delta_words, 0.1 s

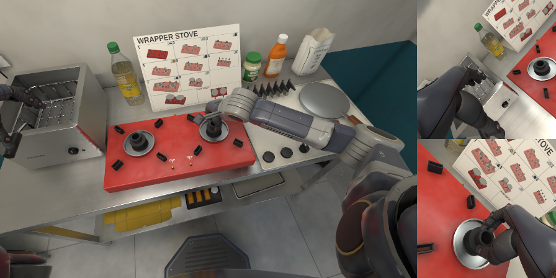R 22 557 419, 0 100 0, -38 0 92, 26, tips 16 26 124, 25 67 125, 7 67 125, -10 43 56, -22 42 51. L -424 355 269, 0 100 0, -8 0 -100, 96, tips 15 12 123, 21 -106 124, 4 -106 125, -13 -107 122, -28 -104 102. Base. Head -7 57. Camera 667, 0 84 54, 100 0 0

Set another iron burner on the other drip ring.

R down 2 near 1 tipaway 0 close 13t499499500i500501500m500501500r500500500l501499501 L right 0 B500500500
